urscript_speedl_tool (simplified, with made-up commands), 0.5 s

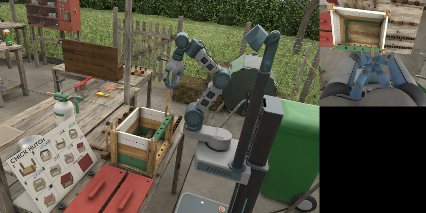R 96 500 1259, -14 99 7, 85 9 51, 7, tips 0 -12 156, 13 0 156, 0 14 156, -13 0 156. Base. Camera 950, 4 45 89, 100 -8 0

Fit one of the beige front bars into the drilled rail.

speedl(in_tool([-0.010, 0.008, 0.004, -0.02, -0.02, 0.00]), a=5)
rq_move(255)
set_thumb([0.000, -0.002, -0.001])
set_index([0.000, 0.000, 0.000])
set_middle([0.000, -0.001, -0.002])
set_ring([0.000, -0.001, -0.002])
set_base([0.000, 0.000, 0.000])
